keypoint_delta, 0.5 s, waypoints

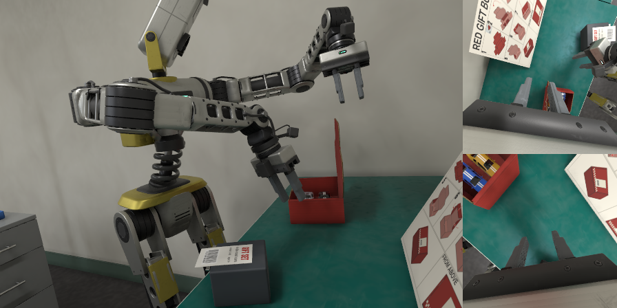R 118 235 696, 35 93 -3, 57 -24 -79, 48. L 296 15 742, -1 94 -34, -93 12 36, 33. Base. Camera 379, -2 16 99, 99 13 0

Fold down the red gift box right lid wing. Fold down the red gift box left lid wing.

R499499501501500500501500500 L499499502500500500500500500 B374493566
